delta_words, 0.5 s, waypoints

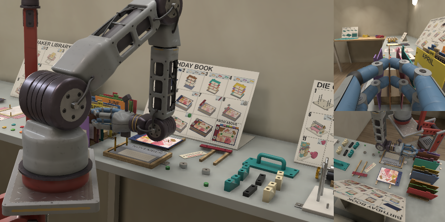R -212 443 1475, -87 5 48, 49 1 87, 0, tips 18 -6 146, 18 6 147, -18 6 146, -18 -6 146. Base. Camera 557, 2 27 96, 100 -6 0

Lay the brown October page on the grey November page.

R right 81 up 49 near 43 tipaway 0t500531478i500457465m500459468r500539470 B500500500
